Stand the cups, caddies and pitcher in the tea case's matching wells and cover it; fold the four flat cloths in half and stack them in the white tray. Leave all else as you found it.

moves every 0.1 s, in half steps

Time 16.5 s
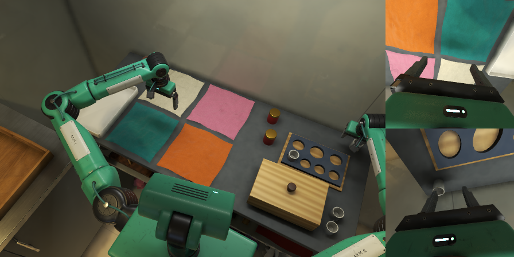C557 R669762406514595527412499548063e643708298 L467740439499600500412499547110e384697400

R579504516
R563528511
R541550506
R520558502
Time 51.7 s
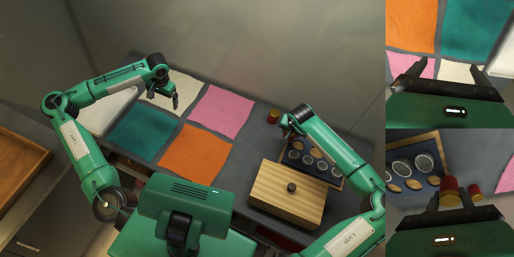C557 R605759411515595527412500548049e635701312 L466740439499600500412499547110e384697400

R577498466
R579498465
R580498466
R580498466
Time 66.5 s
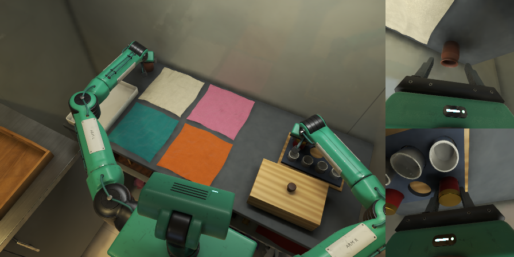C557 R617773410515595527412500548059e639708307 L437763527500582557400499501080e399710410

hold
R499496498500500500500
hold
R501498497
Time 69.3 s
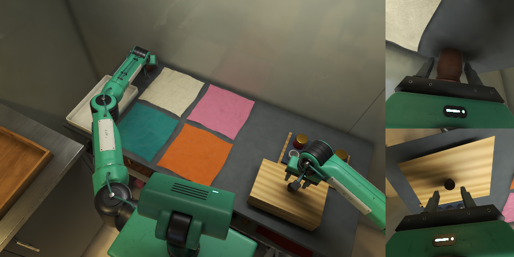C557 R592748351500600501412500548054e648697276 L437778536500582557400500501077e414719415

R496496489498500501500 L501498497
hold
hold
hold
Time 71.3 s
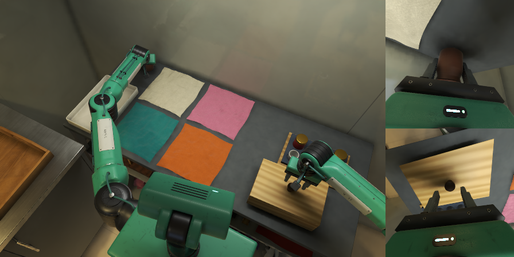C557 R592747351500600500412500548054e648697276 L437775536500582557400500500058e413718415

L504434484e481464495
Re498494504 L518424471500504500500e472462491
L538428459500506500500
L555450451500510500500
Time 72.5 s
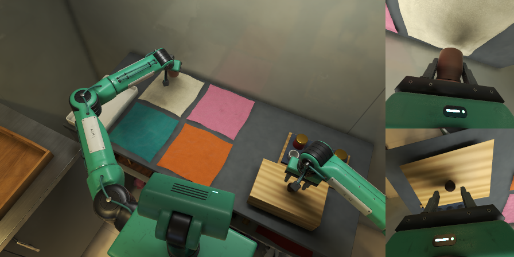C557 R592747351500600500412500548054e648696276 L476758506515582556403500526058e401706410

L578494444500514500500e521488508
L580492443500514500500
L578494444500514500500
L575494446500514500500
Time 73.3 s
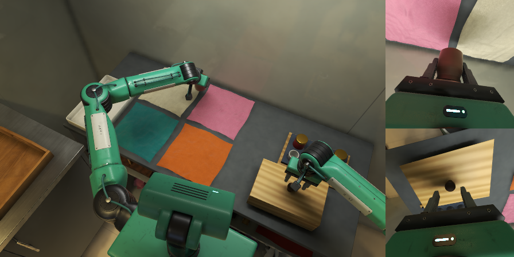C557 R592747351500600500412500548054e648696276 L510756482526582551411500546058e411703414

L580496443500516500500
L578494444500516500500
L577492445500514500500
L575494446500514500500e550496510
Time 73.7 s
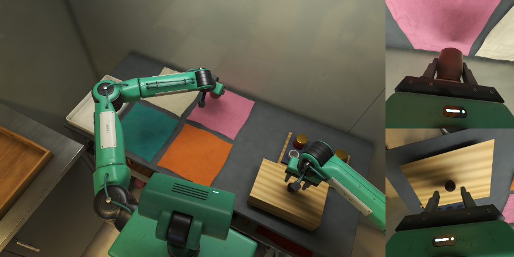C557 R592747351500600500412500548054e648696276 L528756470532582548417500555058e421703416

L571496448500514500500e552494509
L573494447500514500500e553496508
L577494445499516498500e558500507
L578496444499516498500e561500505
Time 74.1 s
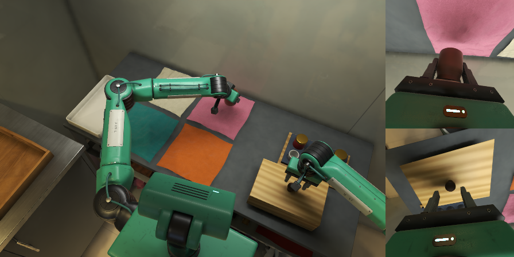C557 R592747351500600500412500548054e648696276 L545755459537582544424500565058e432701418

L579496446500516500500e562500503
L576494448502516499500e561500501
L574494449502516499500e560502499
L573496447500516500500e568500497
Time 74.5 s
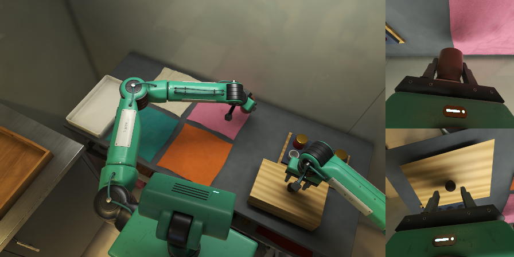C557 R592747351500600500412500548054e648696276 L563755447542582539432500574058e445701418

L577496445500516500500
L576494448500514500500
L571496451499514498500
L574494449501516497500e569502487
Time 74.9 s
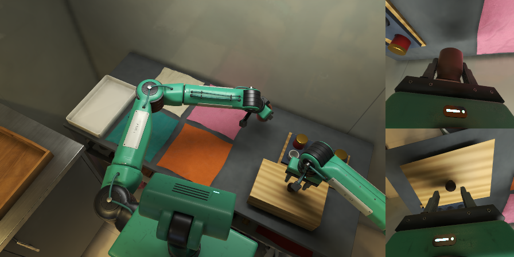C557 R592748350500600500412500548054e648696276 L580754436546582534441500581058e460702416

L578494447502516499500
L578494447500516500500
L578496447500516500500
L574496449501516497500e569506475
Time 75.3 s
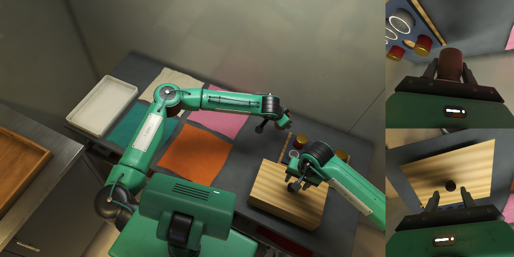C557 R592748350500600500412499548054e648696276 L598754424550582528452500588058e476702412

L571494448501514497500
L571492448500514500500
L575496446500516500500
L572496450502516499500
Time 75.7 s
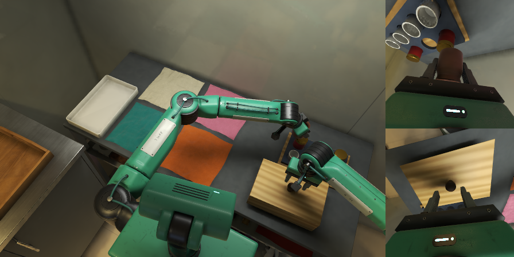C557 R592748350500600500412499548054e648696276 L615753413553582522463500593058e491704405

L571494451501514497500e569508456
L572494450499514498500
L572498450500516500500
L562520456502514499500
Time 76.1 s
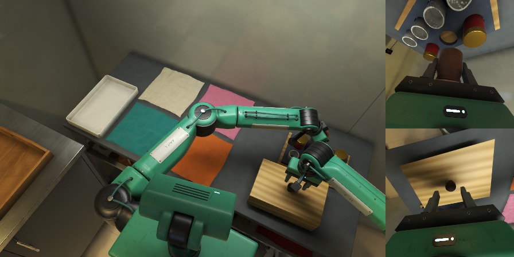C557 R592748350500600500412499548054e648696276 L632754402555582515474500596058e507707394

L545542466501508497500
L520556483501504497500
L502558496e510534489
L497544499e505520492
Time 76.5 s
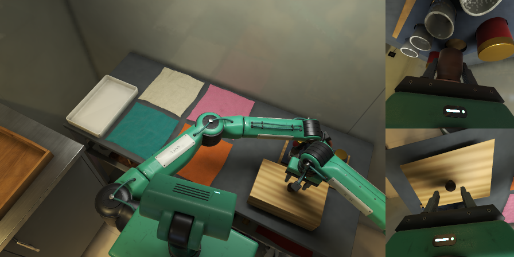C557 R592747351500600500412499548054e648696276 L637767399556582514477500597058e513714388

L496524498e508516493
L496510498
hold
hold
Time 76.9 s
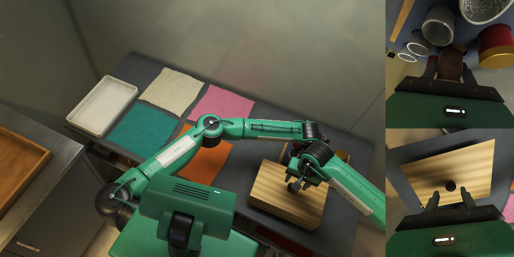C557 R592748350500600500412499548054e648695276 L637769399556582514477500597058e513716388

hold
hold
hold
L493496500
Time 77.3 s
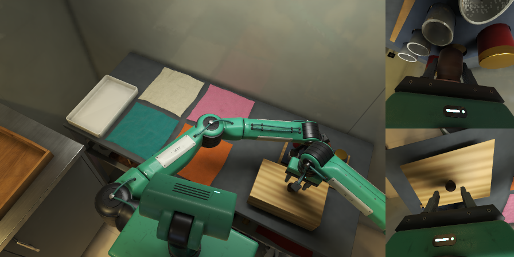C557 R592748350500600500412499548054e648695276 L637769399556582514477500597058e513716388

L491496501
hold
hold
hold
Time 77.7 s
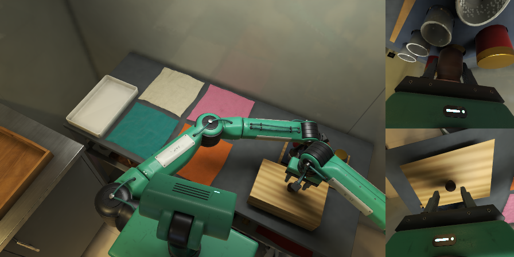C557 R592748350500600500412499548054e648695276 L636769400556582514476500597058e512716389

L497498499
L498500501
L499502503
L500504504
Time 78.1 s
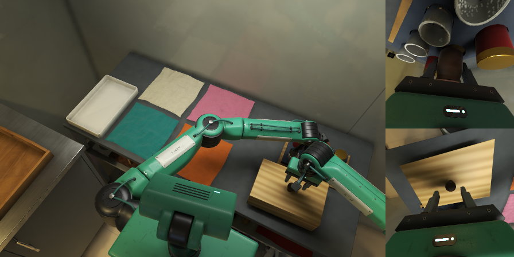C557 R592748350500600500412499548054e648695276 L636770400556582514477500597058e513716388

L500504507
L499504505
L498502504
L498500501
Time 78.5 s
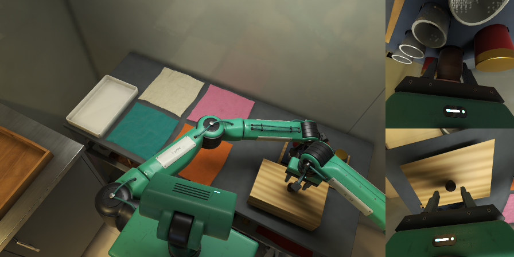C557 R592748350500600500412499548054e648695276 L637771401556582514477500597058e513718388

L498498501
hold
hold
hold
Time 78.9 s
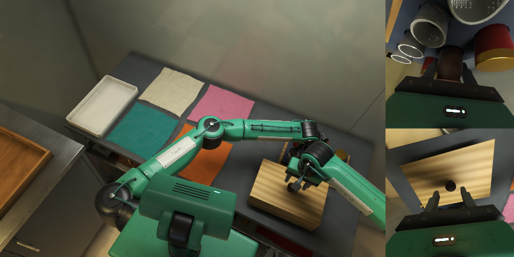C557 R592748350500600500412499548054e648695276 L637771402556582514477500597058e513718387

L495498499
hold
L496500500
L496502500
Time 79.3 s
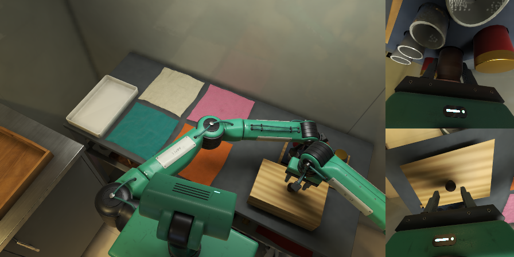C557 R592748350500600500412499548054e648695276 L637772402556582514477500597058e513718388

L495504499
L495504499
L497504499
L497504499
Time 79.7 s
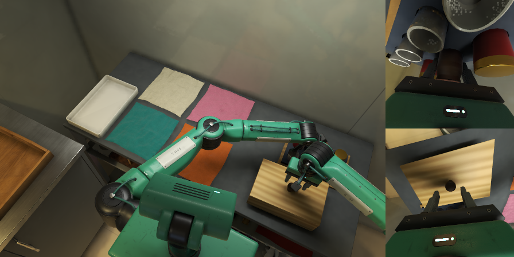C557 R592748350500600500412499548054e648695276 L637774402556582514477500597058e513719388

L496504498
L496506498
L497504499
L497504499
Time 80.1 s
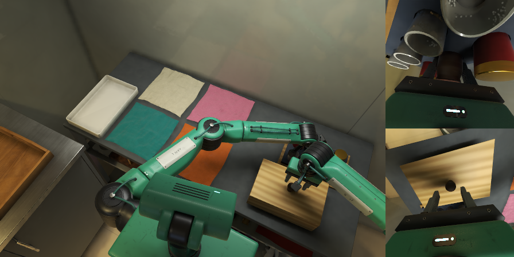C557 R592748350500600500412499548054e648695276 L637775402556582514477500597058e513720387

hold
L496500498
hold
hold
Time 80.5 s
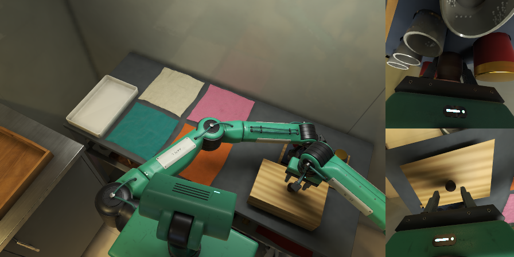C557 R592748350500600500412499548054e648695276 L637775402556582514477500597058e513720387

L496500498500500500511
L496498498
hold
hold
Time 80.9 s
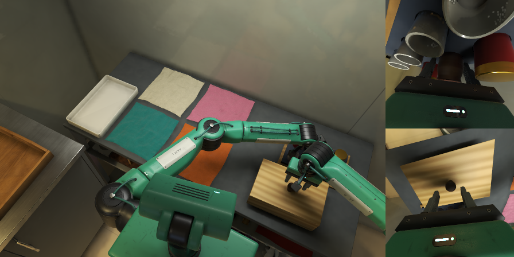C557 R592748350500600500412499548054e648696276 L637775402556582514477500597068e513720387

hold
hold
hold
hold
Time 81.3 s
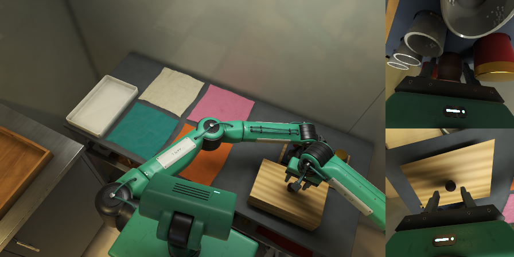C557 R592748350500600500412499548054e648695276 L637775402556582514477500597069e513720387

hold
hold
hold
R497500499 L496490498
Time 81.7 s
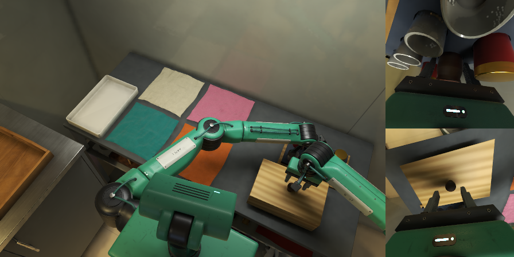C557 R592748350500600500412499548054e648695276 L637775402556582514477500597069e513720387

R497502499 L492478498
R497504499 L486460497
R497506499 L484446496e494468513
R496508498 L479434496e487456517
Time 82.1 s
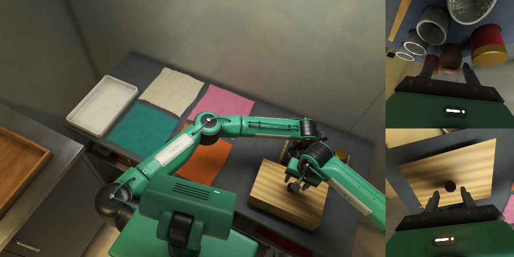C557 R592749351500600500412500548054e648696276 L634766401556582514476500597069e511715390

R496508498 L468430498e473464525
R497508499 L449448505500508500500e458476539
R497510502 L432472515500514500497
R497512502 L422488521500516500500
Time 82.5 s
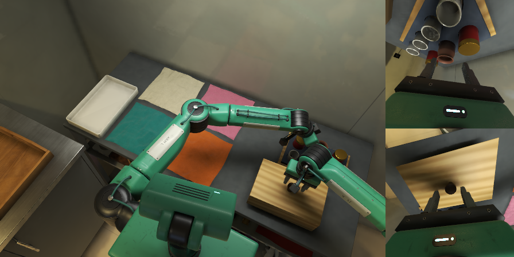C557 R592752351500600500412499548054e648697276 L622757403557582511483499599066e500709399

R497510499 L419498520498516501500
R498508497 L422500518498516501500
R498510497 L424500517500516500500e431508537
R497510499 L422500518500516500500e429506533
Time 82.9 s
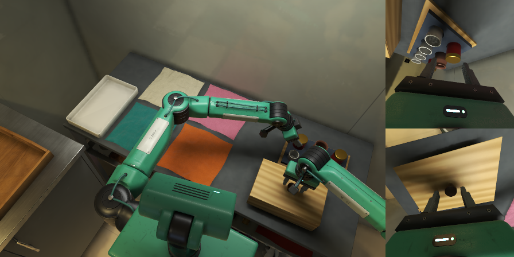C557 R592754350499600500412499548054e649699276 L605757408558582503495499600066e483710409

R497510499499500498497 L421500519500516500497e427510530
R497510499 L422500518500514500500e431508525
R497510499 L425500519500514500500
R497510499 L422500518500516500500
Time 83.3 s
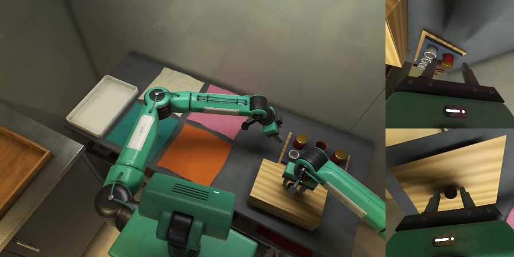C557 R592757350500600500412500548051e649700277 L589757412558582497506499600063e466711416

R497510499 L421500519498516501500
R497510499 L422500521498514501500
R497510499 L425500519500514500497e435508508
R497510499 L432500515500514500500e440502505
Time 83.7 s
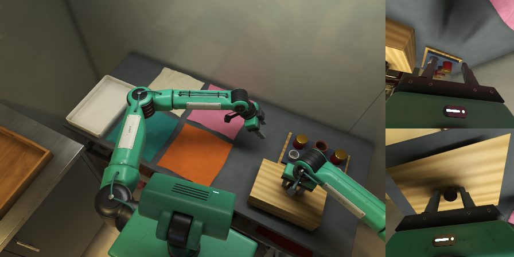C557 R592760351500600500412500548051e649701277 L572758416557582490518500598059e450714418

R499508498 L443498513500512500500e453506503
R499504498 L461498509500508500500e468510501
L475500505500504500500
hold
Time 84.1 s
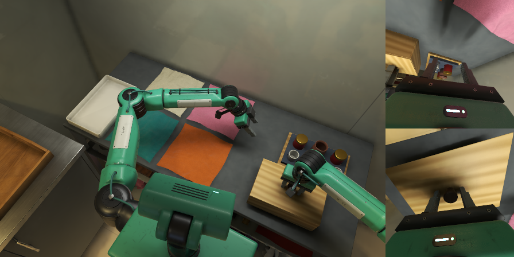C557 R592761350500600500412500548051e649702277 L564758418556582487523500597060e441715419

L497498499
hold
hold
hold
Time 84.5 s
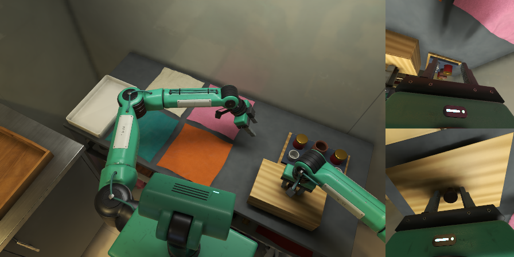C557 R592761350500600500412500548051e649702277 L564758418556582487523500597060e441715419

hold
R497498499
R496498500
hold
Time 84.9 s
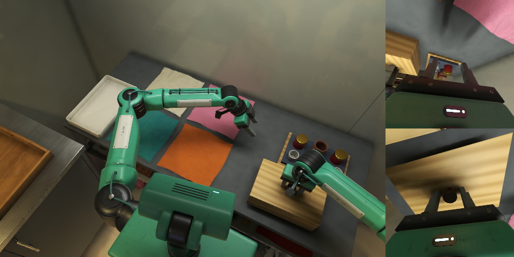C557 R592761351500600500412500548051e649702277 L564758418556582487523500597060e441715419

hold
hold
R499498498500500500460
R499498498500500500460
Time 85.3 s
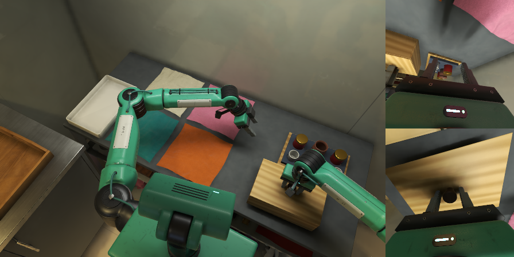C557 R592761351500600500412500548035e649702277 L565758418556582487523500597060e441715419

R499498498500500500460
R499498498500500500490
R499498498500500500490
R499498498500500500490
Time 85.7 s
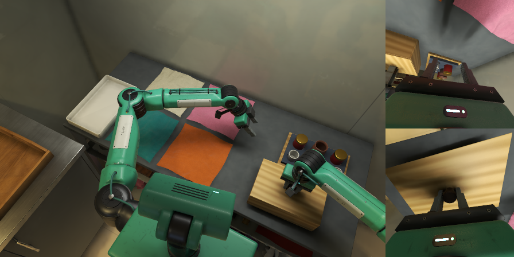C557 R592761351500600500412500548031e649702277 L564758419556582487523500597060e441715419

hold
hold
hold
hold
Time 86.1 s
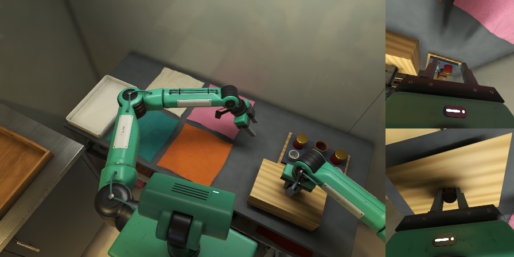C557 R592761351500600500412500548031e649702277 L564758419556582487523500597060e441715419

R499492498
R499484498
R497470499
R497458499
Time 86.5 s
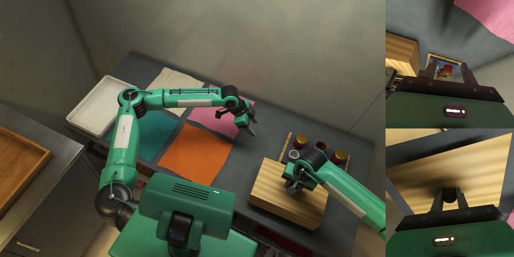C557 R592757351500600500412500548031e649701277 L565758418556582487523500597060e441715419

R497448499
R497442499
R497440499e495472503
R499442498e496472500
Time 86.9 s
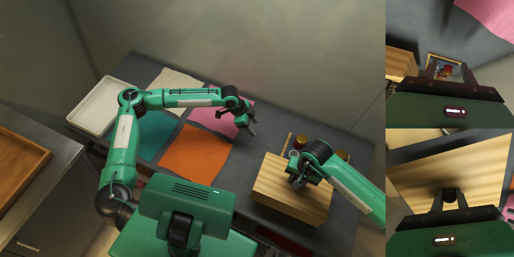C557 R592745351500600500412500548031e648696277 L565758419556582487523500597060e441715419

R500442500e496474500
R505446504
R516460519
R528478532
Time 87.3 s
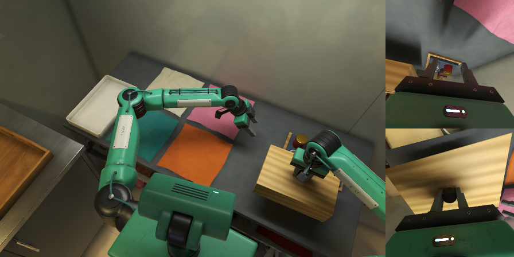C557 R595735354500600499412500548031e647691277 L564758418556582487523500597060e441715419

R534488538
R533494536502502499500
R535496535
R536496537
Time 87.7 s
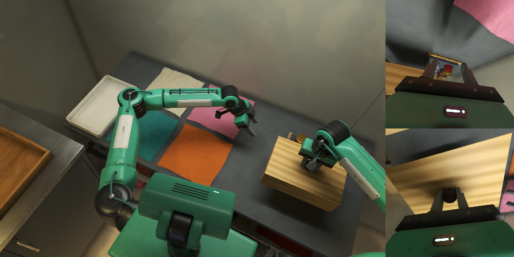C557 R603735362500600500412500548031e647692280 L565758418556582487523500597060e441715419

R537496539500502500500
R535496540e494498522
R535496540e493494523
R535496540
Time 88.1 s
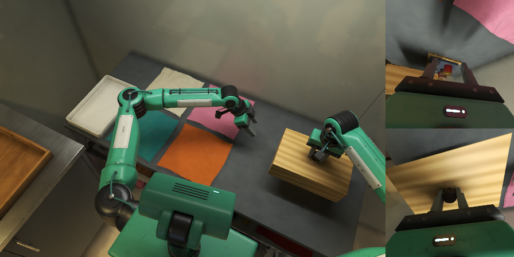C557 R612735371500600500413500549031e645692284 L565758419556582487523500597060e441715419

R537496539
R537496539502502499500
R537496539
R535496540500502500500
